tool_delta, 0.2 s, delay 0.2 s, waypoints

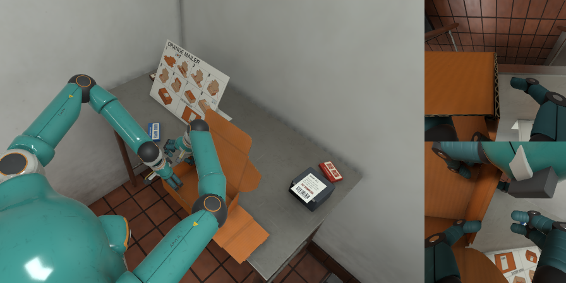R -116 886 708, -35 91 22, -87 -41 28, 45, tips 0 -30 124, 12 32 131, -12 32 131. L -142 961 654, 24 95 17, -65 3 76, 47, tips 0 33 129, 12 -32 131, -12 -32 131. Base. Camera 972, 1 74 67, 100 -2 0

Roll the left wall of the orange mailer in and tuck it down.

R500497504498502502528t500472510i500500500m500500500 L498501502502500500499t500500500i500499500m500500500 B500500500
